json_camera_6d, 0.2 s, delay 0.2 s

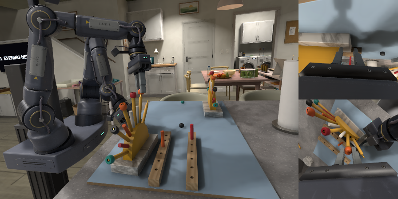R -30 -34 685, 10 99 -7, -45 11 89, 20. L -25 125 757, 69 70 -18, 46 -23 86, 30. Base. Camera 361, -7 -97 -25
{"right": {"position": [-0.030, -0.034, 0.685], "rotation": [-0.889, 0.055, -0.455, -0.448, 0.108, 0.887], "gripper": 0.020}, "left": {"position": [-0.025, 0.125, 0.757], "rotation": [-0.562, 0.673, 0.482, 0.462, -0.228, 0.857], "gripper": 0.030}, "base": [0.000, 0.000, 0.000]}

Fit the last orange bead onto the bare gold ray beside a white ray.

{"right": {"position": [-0.030, -0.026, 0.682], "rotation": [-0.889, 0.052, -0.455, -0.448, 0.105, 0.888], "gripper": 0.000}, "left": {"position": [-0.025, 0.138, 0.762], "rotation": [-0.576, 0.645, 0.502, 0.465, -0.247, 0.850], "gripper": 0.030}, "base": [0.000, 0.000, 0.000]}
